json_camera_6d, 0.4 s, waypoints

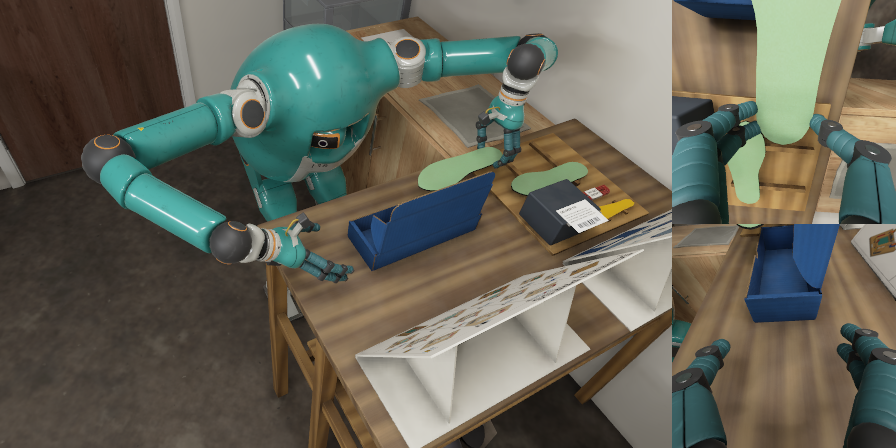R -15 53 1027, 71 9 70, 47 68 -56, 116, tips 0 -67 146, 12 66 147, -12 66 147. L 372 -170 1199, -8 70 71, -47 -65 59, 50, tips 0 35 145, 12 -34 147, -12 -30 146. Base. Camera 1716, 7 -66 -74
{"right": {"position": [-0.015, 0.053, 1.027], "rotation": [0.526, -0.727, -0.441, 0.472, 0.681, -0.560], "gripper": 0.116, "thumb": [0.000, -0.067, 0.146], "index": [0.012, 0.066, 0.147], "middle": [-0.012, 0.066, 0.147]}, "left": {"position": [0.372, -0.170, 1.199], "rotation": [-0.877, 0.287, -0.386, -0.474, -0.654, 0.589], "gripper": 0.050, "thumb": [0.000, 0.035, 0.145], "index": [0.012, -0.034, 0.147], "middle": [-0.012, -0.030, 0.146]}, "base": [0.000, 0.000, 0.000]}

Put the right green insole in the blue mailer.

{"right": {"position": [-0.015, 0.053, 1.027], "rotation": [0.526, -0.727, -0.442, 0.472, 0.681, -0.560], "gripper": 0.116, "thumb": [0.000, -0.067, 0.146], "index": [0.012, 0.066, 0.147], "middle": [-0.012, 0.066, 0.147]}, "left": {"position": [0.268, -0.121, 1.147], "rotation": [-0.879, 0.300, -0.371, -0.475, -0.618, 0.626], "gripper": 0.035, "thumb": [0.000, 0.025, 0.143], "index": [0.012, -0.026, 0.145], "middle": [-0.012, -0.023, 0.145]}, "base": [0.000, 0.000, 0.000]}
